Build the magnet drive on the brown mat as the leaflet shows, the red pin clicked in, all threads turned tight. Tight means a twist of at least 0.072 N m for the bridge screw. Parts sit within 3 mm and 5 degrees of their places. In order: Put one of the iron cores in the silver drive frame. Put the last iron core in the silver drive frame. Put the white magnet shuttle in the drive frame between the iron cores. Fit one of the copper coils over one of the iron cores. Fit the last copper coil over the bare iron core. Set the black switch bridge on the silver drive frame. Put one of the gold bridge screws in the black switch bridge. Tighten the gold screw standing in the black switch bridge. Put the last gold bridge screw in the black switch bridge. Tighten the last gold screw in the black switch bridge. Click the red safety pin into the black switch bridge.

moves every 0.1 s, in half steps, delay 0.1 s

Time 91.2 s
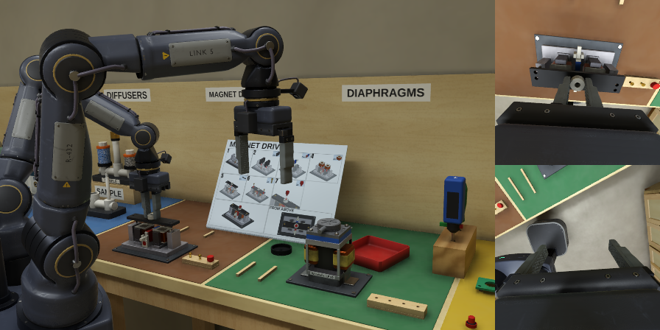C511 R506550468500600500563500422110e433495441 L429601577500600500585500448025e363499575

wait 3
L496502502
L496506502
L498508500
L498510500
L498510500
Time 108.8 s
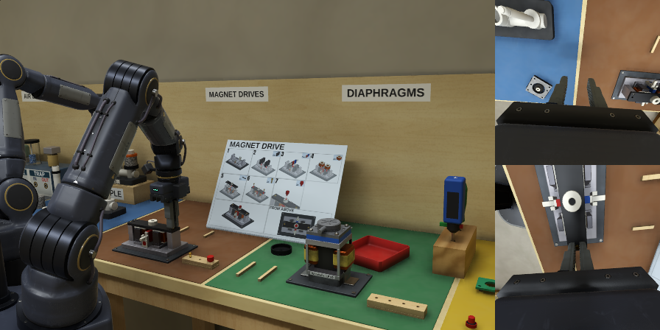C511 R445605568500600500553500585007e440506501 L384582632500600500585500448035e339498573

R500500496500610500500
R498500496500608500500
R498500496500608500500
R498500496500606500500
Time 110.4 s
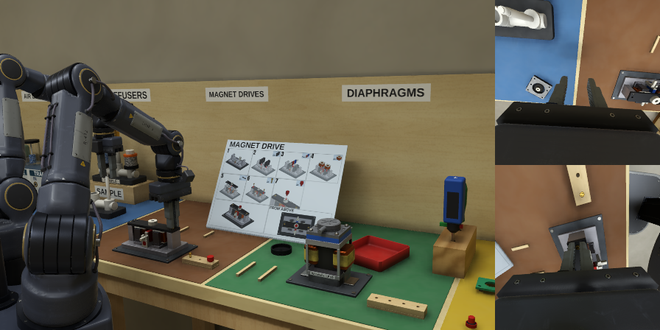C511 R445605568500600500427500432007e407507512 L384582632500600500585500448035e339497573

R498500498500584500500
R498500498500558500500
R500500496500510500500
R500498496500464500500
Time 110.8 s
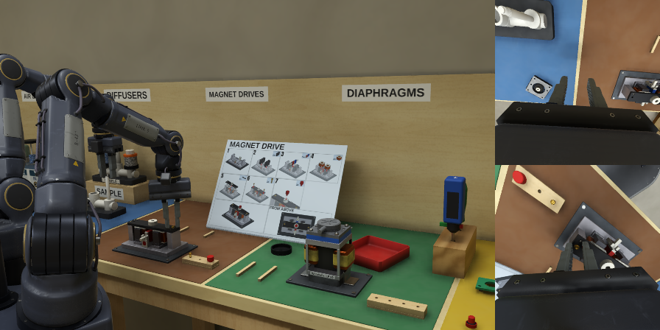C511 R444605568500600500401499488016e400510515 L384582632500600500585500448035e339497573

R500498498500426500500e521490490
R500500498502402500500
R500498498502394500500
R500498496500392500500
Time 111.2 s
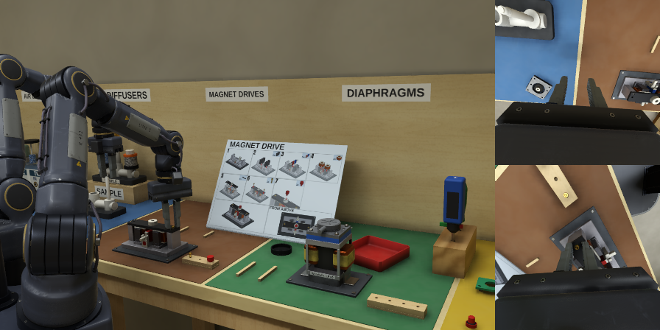C511 R445605568500600500418500443016e405508512 L384582632500600500585500448035e339498573

R500498498500394500500
R500498498500394500500
R500498498500392500500
R500500496500394500500
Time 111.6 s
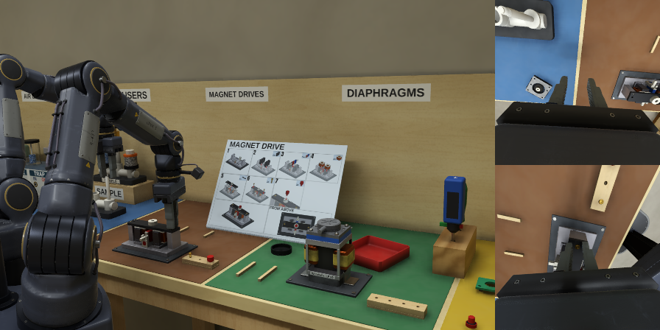C511 R445605568500600500476499403016e414505509 L384582632500600500585500448035e339497573

R500498498502392500500
R498498498502394500500e533498489
R500498496500392500500
R500500496500392500500
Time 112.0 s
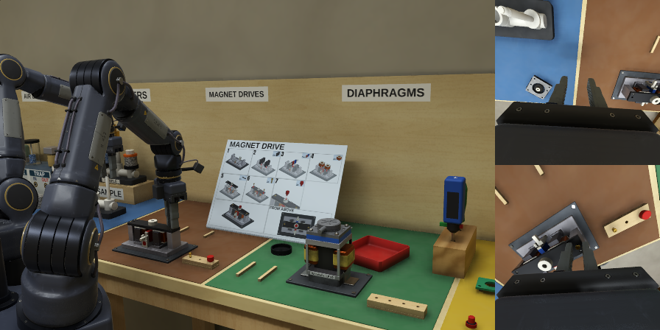C511 R445605568500600500563500423016e423504505 L384582632500600500585500448035e339498573

R500498498500394500500
R498498498500394500500
R498500498500392500500
R500500496500392500500
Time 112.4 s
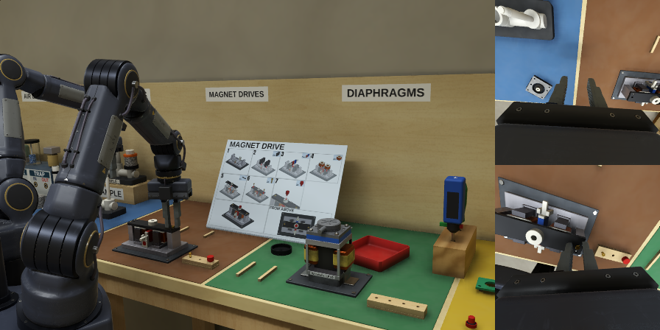C511 R445605568500600500599500483016e431504503 L384582632500600500585500448035e339498573

R500498496500392500500
R500498498500392500500
R500498498500394500500e527508494
R500498498500396500500
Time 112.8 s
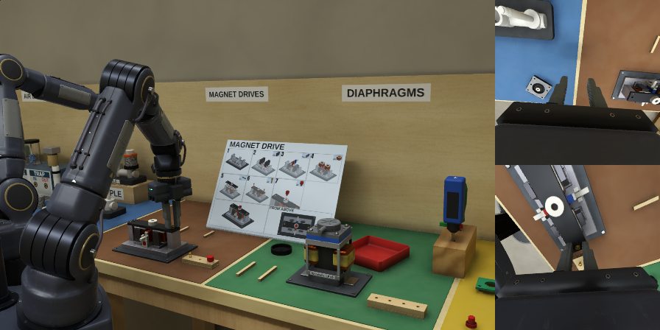C511 R445605568500600500572500570016e440506501 L384582632500600500585500448035e339498573

R498498498500396500500
R500500498502392500500
R500500496502392500500
R500500496500392500500
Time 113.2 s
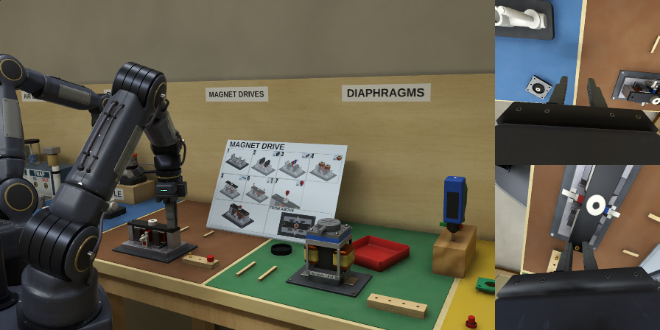C511 R445605568500600500500500600016e446508500 L384582632500600500585500448035e339498573

R498498498500392500500
R498498498500396500491
R500500496500416500500
R500500498500438500500
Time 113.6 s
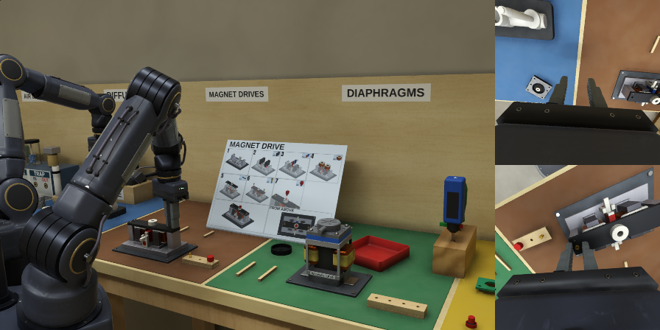C511 R445605568500600500427500568016e453511498 L384582632500600500585500448035e339498573

R498498498500466500500
hold
hold
R498498498500500500497
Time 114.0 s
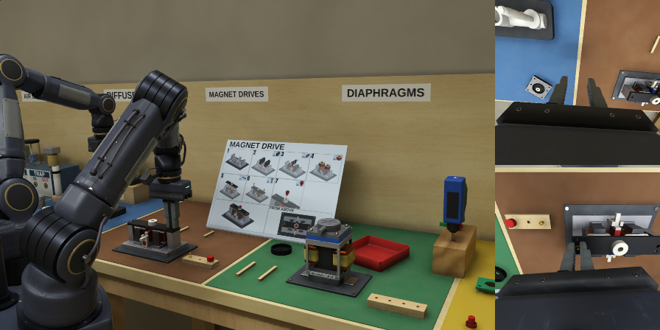C511 R445605568500600500410500544008e455513498 L384582632500600500585500448035e339498572

hold
hold
R500498498502524500500
R500498498502550500500
R500498498500578500500
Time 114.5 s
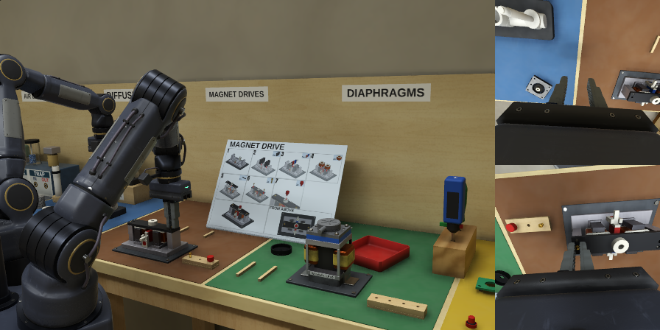C511 R445605568500600500417500555008e455512498 L384582632500600500585500448035e339498572

R498498498500596500500e469482507
R498498498500604500500
R500498498500606500500
R500498498500608500500
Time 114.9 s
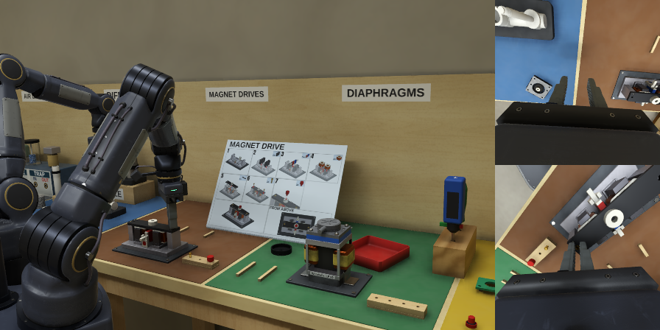C511 R445605568500600500474500597008e449509499 L384582632500600500585500448035e339497573

R500498498500610500500
R500498498500606500500
R500498498500608500500
R500498496500606500500
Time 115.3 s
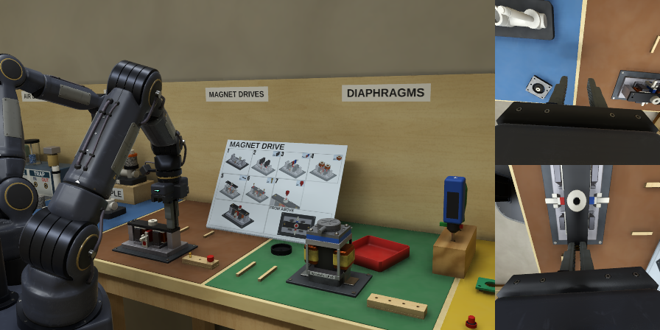C511 R445605568500600500554500584008e443507501 L384582632500600500585500448035e339497573

R498498496500606498500e459492510
R498498496500606498500
R498498496500606500500
R498498496500608502500
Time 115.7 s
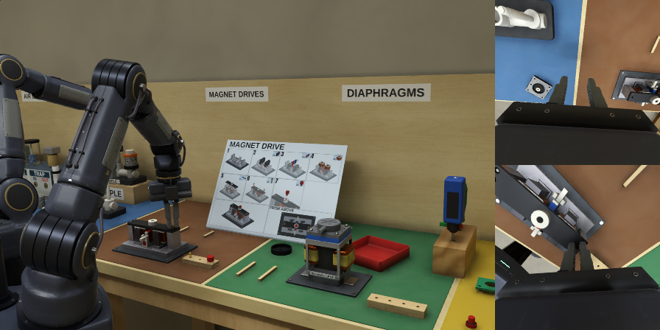C511 R445605568500600500598500518008e434505502 L384582632500600500585500448035e339498573

R498498496500606500500
R498498496500606500500
R498498496500608500500
R498498496500608500500e456502516
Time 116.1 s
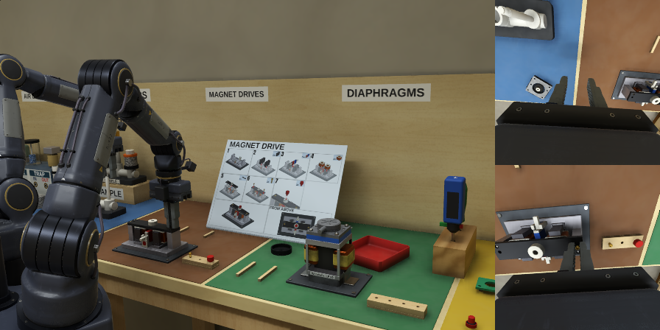C511 R445605568500600500580500441008e427504504 L384582632500600500585500448035e339498573

R498498496500608500500
R498498496500604502500
R498498496500608502500
R498498498500606500500
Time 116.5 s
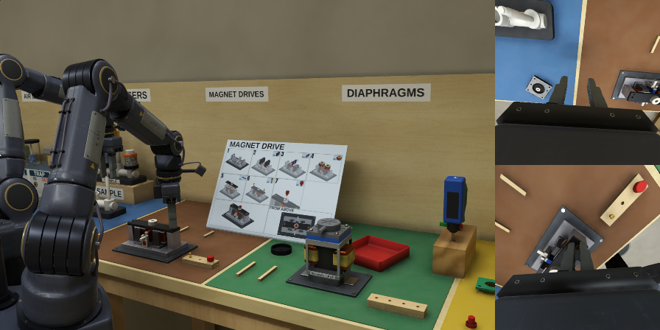C511 R445605568500600500511500401008e418504507 L384582632500600500585500448035e339497573

R498498498500610500500
R498498498500608500500
R498498498500608500500e454516520
R498498498500608500500
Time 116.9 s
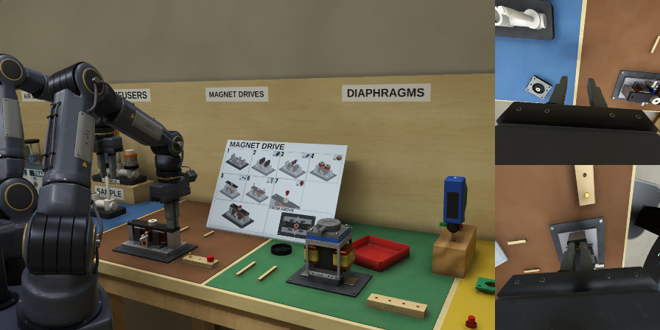C511 R445605568500600500434500425008e409506510 L384582632500600500585500448035e339497573

R498498498500604500508
R498498498500584500500
R498498498500556500500
R498498498500510500500
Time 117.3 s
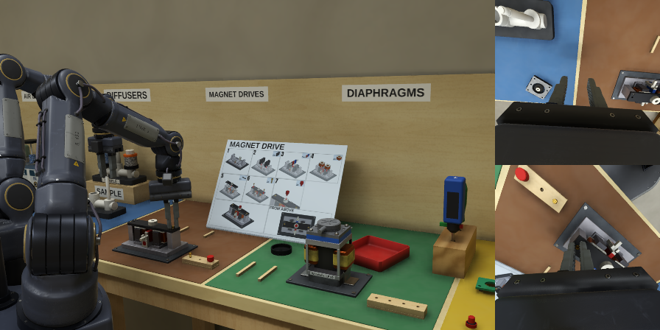C511 R445605568500600500402500479008e401510514 L384582632500600500585500448035e339497573

R500498496500462500500
R502500496500426500500
R500500496500402500500
R500498498500392500500
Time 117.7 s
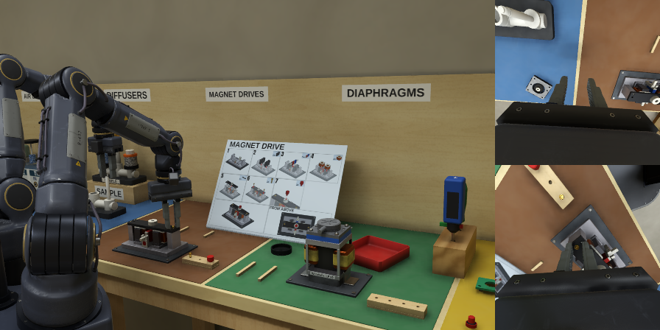C511 R445605568500600500412500452016e403509513 L384582632500600500585500448035e339497573

R500498496500392500500e537488485
R500498498500394500500
R500498498500392500500
R500498498500392500500
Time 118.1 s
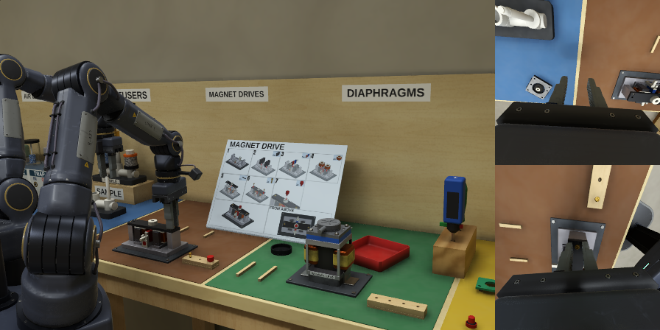C511 R445605568500600499476500403016e412506510 L384582632500600500585500448035e339498573

R500500496500394500500
R500500496500390502500
R500498496500394502500
R500498498500392500500
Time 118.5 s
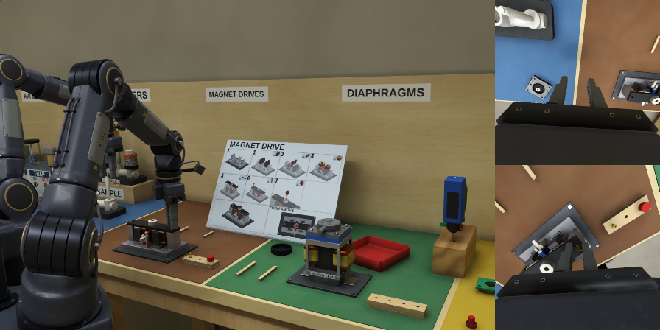C511 R445605568500600499555500417016e421504506 L384582632500600500585500448035e339498573

R498498498500394500500e531500493
R498498498500394500500
R500498498502390500500
R500500496500390500500
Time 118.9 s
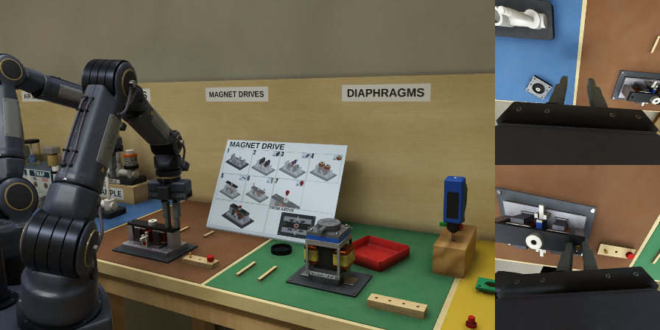C511 R445605568500600500599500484016e429504504 L384582632500600500585500448035e339497573

R500500496500394500500
R498498498500394500500
R498498498500392500500
R500498498500392500500
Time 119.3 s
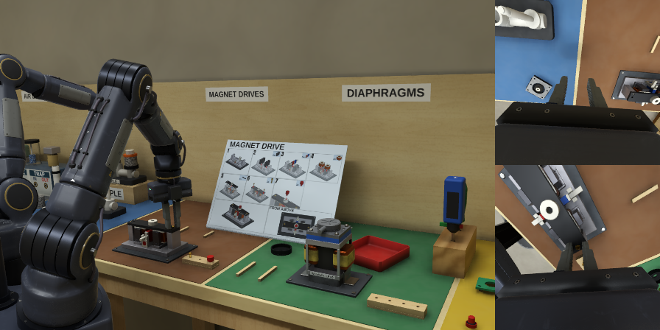C511 R445605568500600500585500552016e437505502 L384582632500600500585500448035e339497573

R500498498500394500500
R500498498500392500500e527510494
R500500498500392500500
R500500496500392500500
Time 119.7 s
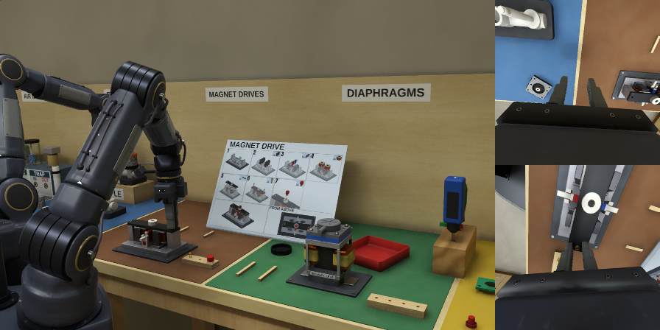C511 R445605568500600500509500600016e444507500 L384582632500600500585500448035e339497573

R500498496500392500500
R498498498500394502500
R498500498500396502492
R500500496502414500500
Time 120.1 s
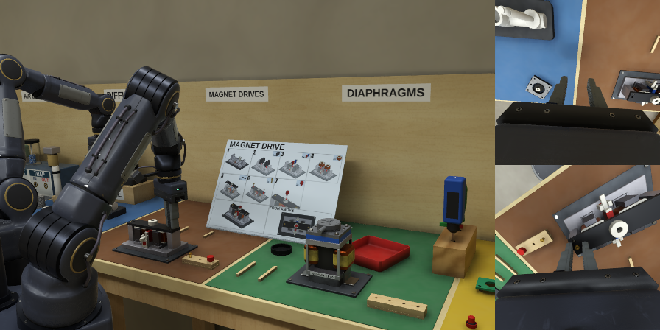C511 R445605568500600500434500575016e451511499 L384582632500600500585500448035e339497573

R500498498502440500500
R498498498500468500500
R498498498500490500497
hold
